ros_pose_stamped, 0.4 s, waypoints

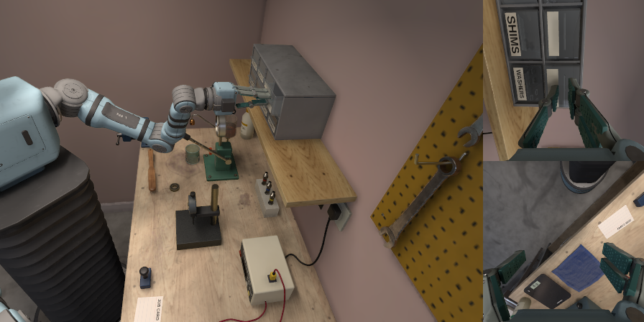R 553 -212 226, 0 0 -100, 0 100 0, 120. L 523 527 522, 64 77 -4, 3 3 100, 17. Camera 859 -161 928, -36 66 -66, 83 56 10
right_pose: {position: {x: 0.5534, y: -0.2116, z: 0.2264}, orientation: {x: 0.000, y: 1.000, z: -0.001, w: 0.001}}
right_gripper: {position: 0.1200}
left_pose: {position: {x: 0.5227, y: 0.5272, z: 0.5216}, orientation: {x: 0.246, y: 0.676, z: 0.653, w: 0.236}}
left_gripper: {position: 0.0168}

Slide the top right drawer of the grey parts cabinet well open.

right_pose: {position: {x: 0.5533, y: -0.2118, z: 0.2265}, orientation: {x: 0.000, y: 1.000, z: -0.001, w: 0.001}}
left_pose: {position: {x: 0.5225, y: 0.5265, z: 0.5223}, orientation: {x: 0.246, y: 0.676, z: 0.653, w: 0.236}}
left_gripper: {position: 0.0000}
